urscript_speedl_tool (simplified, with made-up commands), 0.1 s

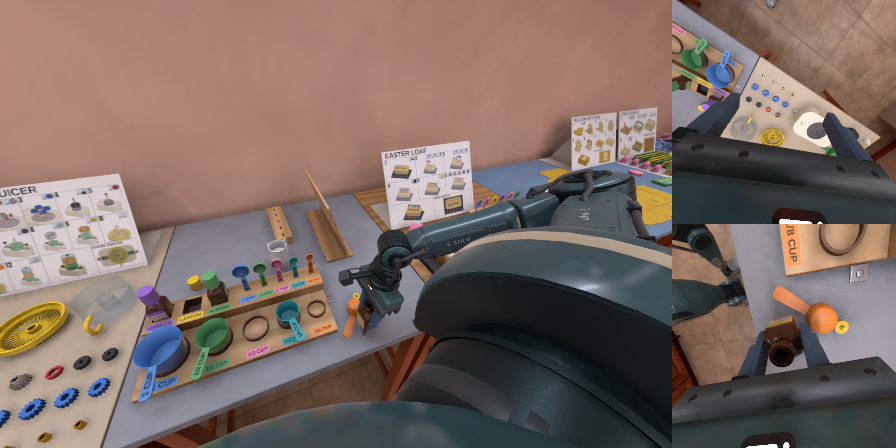R 77 510 296, -18 98 -9, -40 1 92, 40. L -505 167 3, 1 100 -1, -77 0 -64, 110. Base. Head -40 38. Camera 568, 0 61 79, 100 0 0

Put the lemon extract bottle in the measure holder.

right: speedl(in_tool([0.040, 0.011, -0.115, -0.01, -0.01, 0.09]), a=5)
right: rq_move(185)
left: speedl(in_tool([0.000, 0.000, 0.000, 0.00, 0.00, 0.00]), a=5)
left: rq_move(0)
set_base([0.000, 0.000, 0.00])
set_head([0.00, 0.00])
